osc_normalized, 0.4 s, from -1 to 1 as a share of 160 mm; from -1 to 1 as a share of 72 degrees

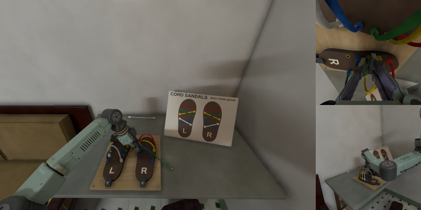R 652 148 59, 6 -37 -93, 98 21 -2, 12. Base. Camera 244 6 610, 84 6 -54, 7 -100 0

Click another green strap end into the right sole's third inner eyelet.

[-0.009, 0.027, -0.008, 0.000, 0.000, 0.000, 1.00, 0.000, 0.000, 0.000]
